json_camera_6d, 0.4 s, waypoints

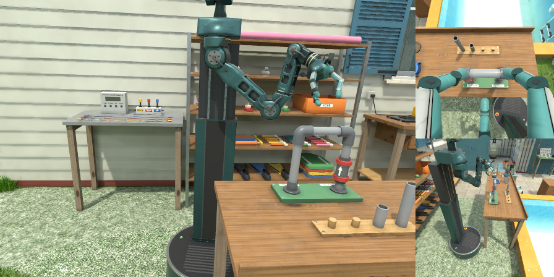R 447 -159 983, 3 95 -31, -90 16 39, 76, tips 0 -46 152, 41 23 153, -40 23 153. Base. Camera 502, 4 -96 -28
{"arm": {"position": [0.447, -0.159, 0.983], "rotation": [-0.426, -0.270, -0.864, -0.904, 0.162, 0.395], "gripper": 0.076, "thumb": [0.000, -0.046, 0.152], "index": [0.041, 0.023, 0.153], "middle": [-0.040, 0.023, 0.153]}, "base": [0.000, 0.000, 0.000]}

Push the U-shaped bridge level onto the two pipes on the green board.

{"done": true}
